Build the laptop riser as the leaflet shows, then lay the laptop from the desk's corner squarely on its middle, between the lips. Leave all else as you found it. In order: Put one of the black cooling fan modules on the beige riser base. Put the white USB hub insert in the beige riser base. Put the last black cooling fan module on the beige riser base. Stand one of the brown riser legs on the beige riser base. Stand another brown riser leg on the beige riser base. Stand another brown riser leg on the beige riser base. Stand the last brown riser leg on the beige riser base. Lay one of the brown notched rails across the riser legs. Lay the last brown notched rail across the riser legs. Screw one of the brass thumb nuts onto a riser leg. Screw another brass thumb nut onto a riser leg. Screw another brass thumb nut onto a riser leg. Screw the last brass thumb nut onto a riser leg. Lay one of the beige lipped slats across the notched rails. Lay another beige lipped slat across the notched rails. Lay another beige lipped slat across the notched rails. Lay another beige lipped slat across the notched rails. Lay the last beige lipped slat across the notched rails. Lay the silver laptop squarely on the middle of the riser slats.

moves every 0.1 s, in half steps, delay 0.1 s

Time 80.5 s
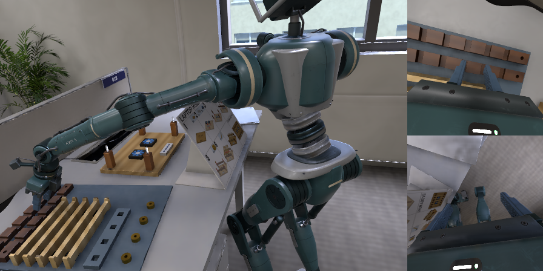C526 R565603572500600501588499548110e634559598 L358642439457590506514500599041e451565428

hold
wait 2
L503516501500502500500
L503530501
L500528500
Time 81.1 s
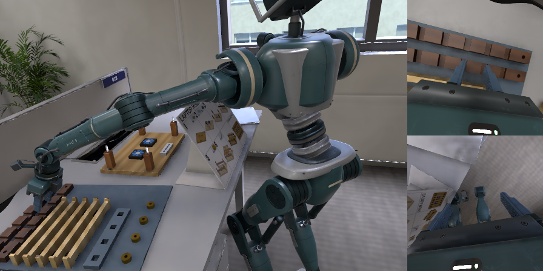C526 R565603572500600501588499548110e634559598 L359645439457590507515500599041e450565429

L500520500
L500512500
hold
hold
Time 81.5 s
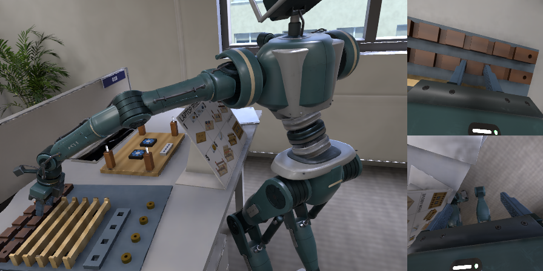C526 R565603572500600501588499548110e634559598 L359648439457590506515500599041e449564432

L500502500500500500485
hold
hold
hold
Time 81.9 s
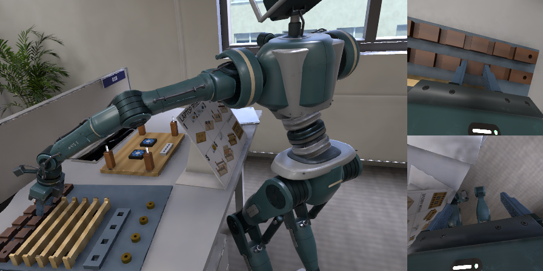C526 R565603572500600501588499548110e634559598 L359648439457590506514500599036e449564432

L501500502
L501488502e502498492
L501474502
L502470499
L499472498
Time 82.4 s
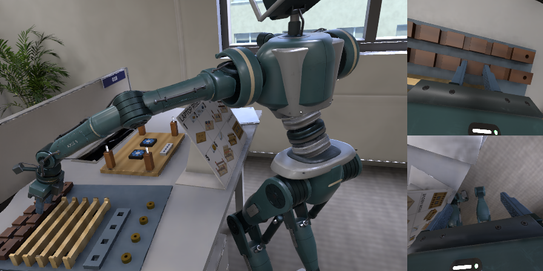C526 R565603572500600501588499548110e634558598 L359645440457590507515500599036e450564430

L499482498
L500494500
hold
hold
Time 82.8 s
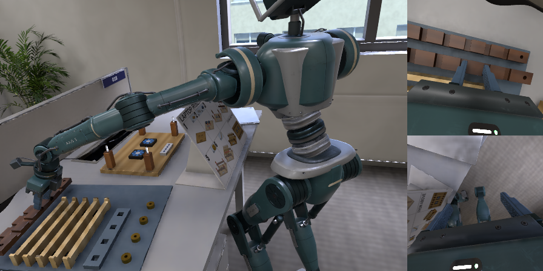C526 R565603572500600501588499548110e634559598 L359642440457590507515500599036e452565427

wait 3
L499498498
hold
L500498500
hold
hold
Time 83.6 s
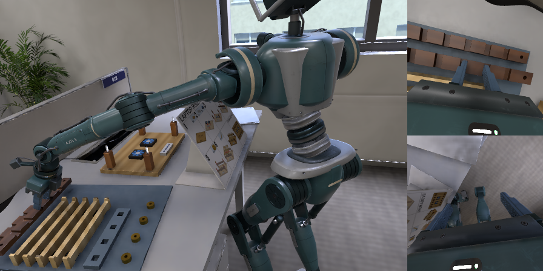C526 R565603572500600501588499548110e634559598 L359641439457590507515500599036e452565427

L500480500
L500456500
L502430499
L505414502
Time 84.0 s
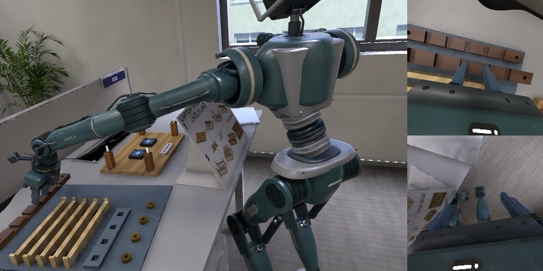C526 R565603572500600501588499548110e634559598 L359635439457590507515500599036e453565425

L515408515499500498500
L530416534
L554440559500502500500
L573468581e533510465
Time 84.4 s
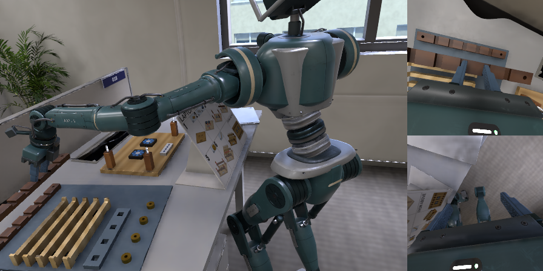C526 R565603572500600501588499548110e634559598 L366615447457590506515500599036e459565417

L583482591500504500500e525512475
L586488596500504500500e516506484
L586492596500504500500e506502494
L586498596
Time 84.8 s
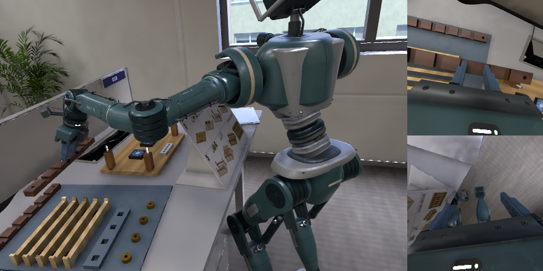C526 R565603572500600501588499548110e634558598 L384611467456590507517501598036e463566413

L586502596501504497500
L587506598
L587506598502504499500
L588506597500504500500e470496533
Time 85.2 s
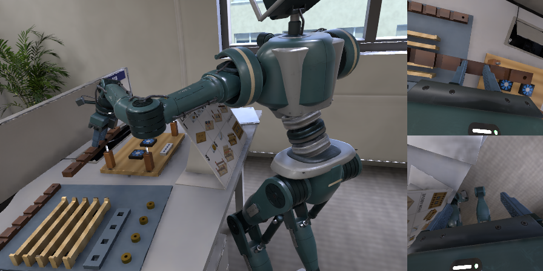C526 R565603572500600501588499548110e634558598 L401612485457590508519501598036e461565415

L587504596499504498500
L586502596500504500500
L586504596500504500500
L585504595
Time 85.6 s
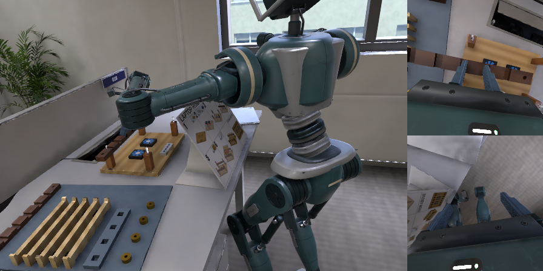C526 R565603572500600501588499548110e634558598 L423613508457590509522501598036e451561429

L585502595501504497500
L586502592
L576504583500502500500
L565508571500502500500e479480594
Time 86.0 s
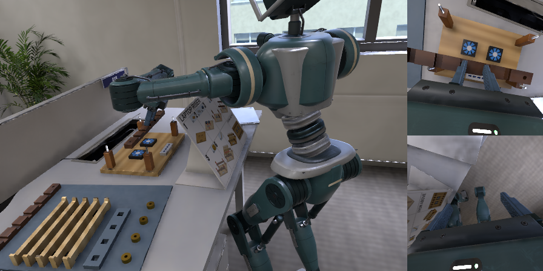C526 R565603572500600501588499548110e634558598 L441613528457590509523501597036e442557452

L541518546e488490561
L519524522e496502534
L506520506
L501506502
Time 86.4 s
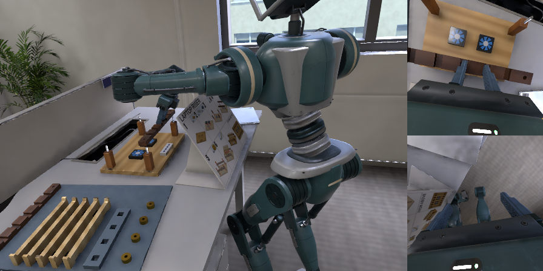C526 R565603572500600501588499548110e634558598 L447618534458590510524501597036e440556461

hold
hold
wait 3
L504508503502502499500
L508516502
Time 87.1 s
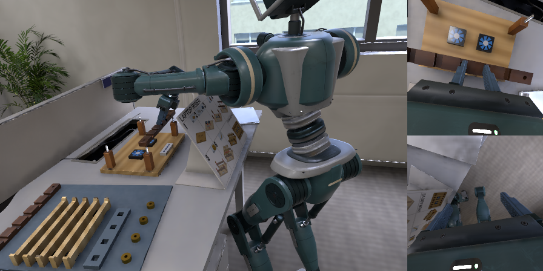C526 R565603572500600501588499548110e634558598 L447618534458590510524500597036e440557461

L505516502
L503514501
L502518499
L502524499
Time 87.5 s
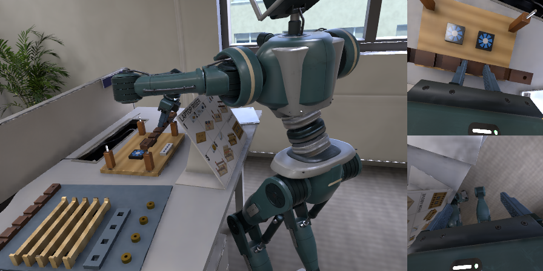C526 R565603572500600501588499548110e634558598 L448622535458590511525500597036e440558462

L503528501
L502526499
L502514499
hold
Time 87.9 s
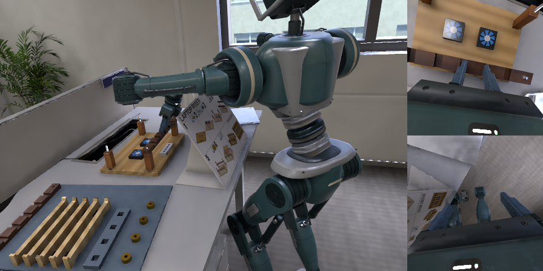C526 R565603572500600501588499548110e634558598 L448627535458590511525500597036e440559463

hold
L502502499499500498510
L502502499499500498505
L500502500500500500500
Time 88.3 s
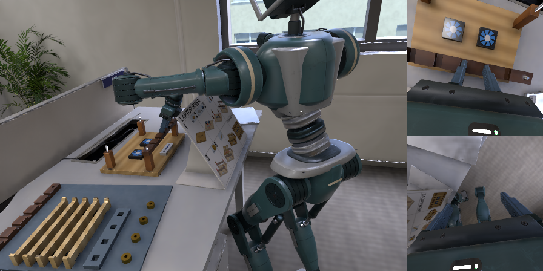C526 R565603572500600501588499548110e634558598 L449627535458590511525499597042e440559463

hold
L498492501
L498472501
L488456491
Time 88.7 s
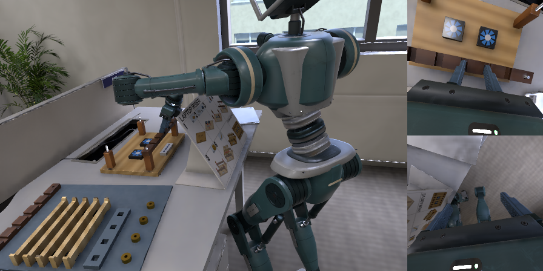C526 R565603572500600501588499548110e634558598 L448626535458590511525500597041e440559462

L469454474
L442464454501498502500
L419482433
L404492423500496504500
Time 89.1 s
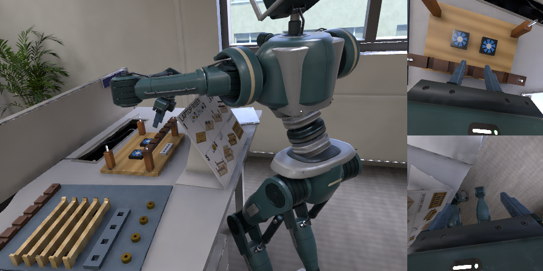C526 R565603572500600501588499548110e634558598 L439617527458590511524499597041e443558447

L400496418
L401498417500498504500e538514417
L402496419500496504500e540516432
L402496419500496504500e536516446
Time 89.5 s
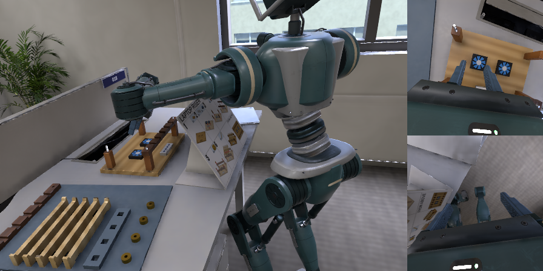C526 R565603572500600501588499548110e634559598 L417616510455589511522499598041e451561428

L403498421500498504500e530512456
L403508421500498504500e524508469
L403520421500496504500e519506476
L407532424500496504500e511506487
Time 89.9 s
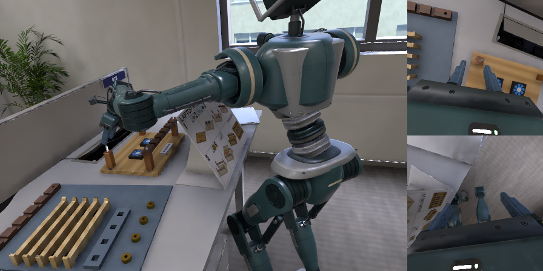C526 R565603572500600501588499548110e634558598 L396617492452587510520500598041e456563420

L409542427500498504500
L409546427500498504500
L410548429500496504500
L411550431
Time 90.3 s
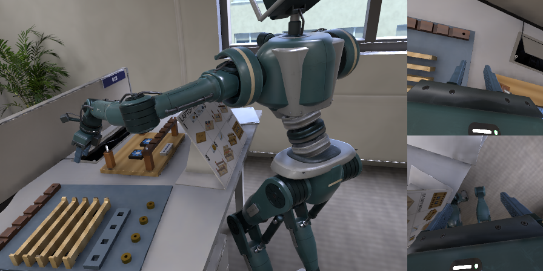C526 R565603572500600501588499548110e634558598 L375626476450586509518500598041e456563421

L411552431502498503500
L418546436
L431538447500498504500
L443532459
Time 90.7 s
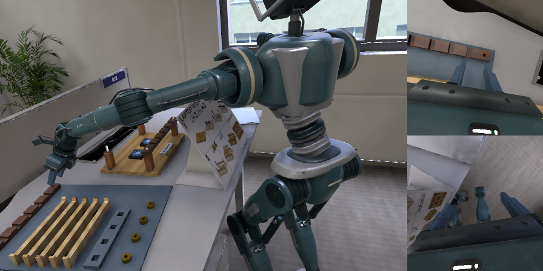C526 R565603572500600501588499548110e634558598 L356637461448585509516499599041e449562432

L457524471
L471516482
L486508492501500502500
hold
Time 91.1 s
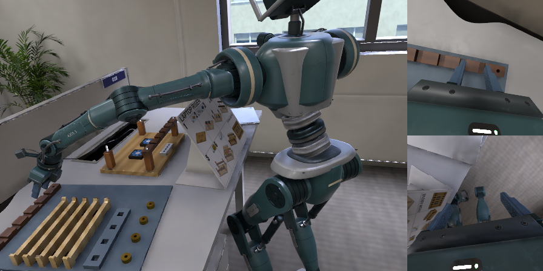C526 R565603572500600501588499548110e634558598 L348641454446584508515500599041e445563441

hold
L501502502
hold
hold
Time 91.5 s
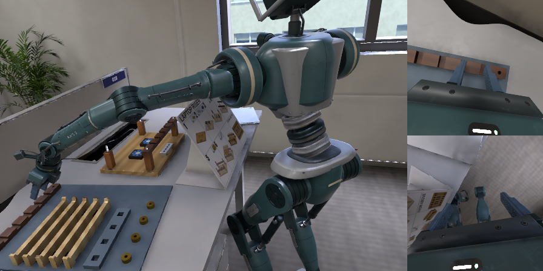C526 R565603572500600501588499548110e634558598 L348641454446584509515500599041e445563441

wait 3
L501500502
hold
hold
L500514500
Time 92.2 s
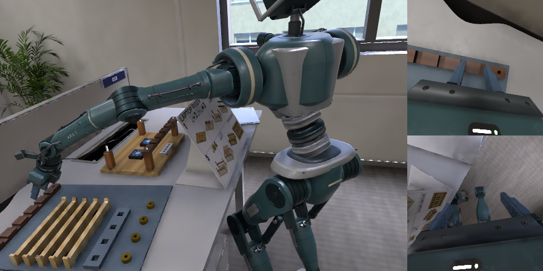C526 R565603572500600501588499548110e634558598 L348641454446584509515500599041e445563441

L499528498
L499530498498498501500
L500522500
L500512500500500500500
